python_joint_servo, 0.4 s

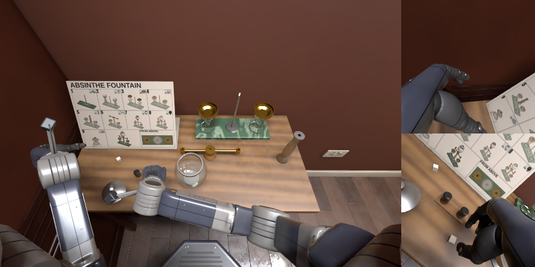R joints -29 25 -49 80 -14 -79 69, 350 177 74, -2 7 -100, 98 20 0, 17, tips 15 24 124, 15 69 125, 6 44 74, -10 40 66, -21 39 60. L joints -25 -5 49 120 -23 -68 90, 421 443 221, 70 9 -70, 12 -99 0, 96, tips 15 8 124, 24 -102 125, 6 -103 126, -10 -40 66, -22 -39 59. Torso joints 703. Base. Head 0 54. Camera 106 2 735, 59 0 -81, 0 -100 0
right.servo_j([-0.515, 0.437, -0.853, 1.397, -0.242, -1.370, 1.210])
right.gripper.move(0.017)
right.move_thumb(0.015, 0.024, 0.124)
right.move_index(0.015, 0.069, 0.125)
right.move_middle(0.006, 0.044, 0.074)
right.move_ring(-0.010, 0.040, 0.066)
right.move_little(-0.021, 0.039, 0.060)
left.servo_j([-0.430, -0.094, 0.853, 2.094, -0.409, -1.180, 1.570])
left.gripper.move(0.096)
left.move_thumb(0.015, 0.008, 0.124)
left.move_index(0.024, -0.102, 0.125)
left.move_middle(0.006, -0.103, 0.126)
left.move_ring(-0.010, -0.040, 0.066)
left.move_little(-0.022, -0.039, 0.059)
torso.move(0.703)
base.move(0.000, 0.000, 0.000)
head.move(0.002, 0.941)

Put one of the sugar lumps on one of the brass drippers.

right.servo_j([-0.520, 0.417, -0.857, 1.319, -0.261, -1.284, 1.238])
right.move_index(0.015, 0.069, 0.126)
left.move_thumb(0.015, 0.009, 0.125)
left.move_index(0.024, -0.102, 0.126)
left.move_middle(0.006, -0.102, 0.126)
left.move_little(-0.021, -0.039, 0.059)
head.move(0.005, 0.941)
